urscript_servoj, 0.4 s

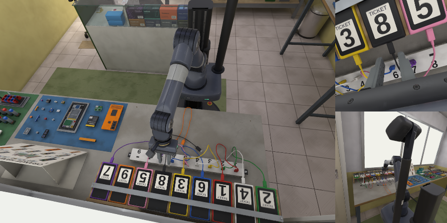R joints 11 41 61 5 59 -8, 666 -98 143, 34 1 -94, -8 -100 -4, 28. Torso joints 463. Base. Camera 890 9 908, -52 -14 -84, -14 99 -8
servoj([0.1882, 0.7168, 1.0659, 0.0882, 1.0215, -0.1348])
rq_move(191)
set_torso([0.463])
set_base([0.000, 0.000, 0.0000])

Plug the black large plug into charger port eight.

servoj([0.2573, 0.5126, 1.3399, 0.3122, 0.9984, 0.1953])
rq_move(184)
